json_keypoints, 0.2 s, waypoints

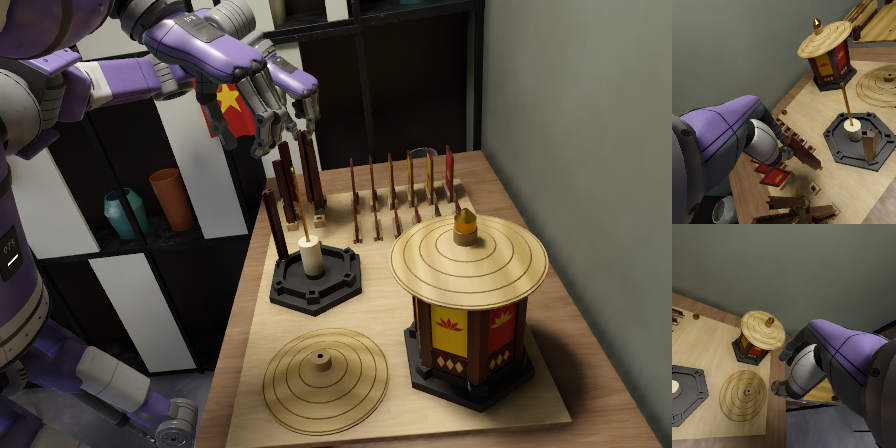R 461 -70 375, -1 0 -100, 94 -34 0, 34, tips 15 22 124, 21 72 125, 4 71 125, -12 72 122. L 478 245 247, 0 0 -100, -93 36 -1, 0, tips 15 -37 124, 16 -58 125, 7 -44 67, -10 -40 59. Base. Camera 589 -561 564, -8 84 -54, 99 0 -15
{"right": {"points": [461.2, -69.9, 495.0, 435.0, -61.1, 375.1, 486.1, -79.6, 374.9], "thumb": [14.6, 22.4, 123.9], "index": [21.0, 71.8, 125.2], "middle": [4.1, 71.5, 124.9], "ring": [-12.4, 72.2, 121.7]}, "left": {"points": [477.0, 245.9, 367.5, 468.2, 249.0, 247.4, 486.9, 241.8, 247.5], "thumb": [14.8, -37.0, 123.8], "index": [15.8, -57.8, 125.3], "middle": [6.5, -43.7, 67.1], "ring": [-10.0, -40.2, 59.0]}, "base": [0.0, 0.0, 0.000]}

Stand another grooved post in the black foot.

{"right": {"points": [461.2, -70.2, 495.0, 434.8, -61.2, 375.1, 486.2, -79.8, 374.9], "thumb": [14.6, 22.0, 123.9], "index": [20.9, 71.9, 125.2], "middle": [4.1, 71.8, 124.7], "ring": [-12.4, 72.0, 121.7]}, "left": {"points": [475.5, 197.9, 388.0, 466.4, 200.0, 267.9, 485.6, 194.6, 268.0], "thumb": [17.2, -53.2, 118.1], "index": [19.2, -41.5, 119.2], "middle": [6.5, -43.6, 65.9], "ring": [-10.0, -40.6, 58.0]}, "base": [0.1, 0.0, 0.000]}
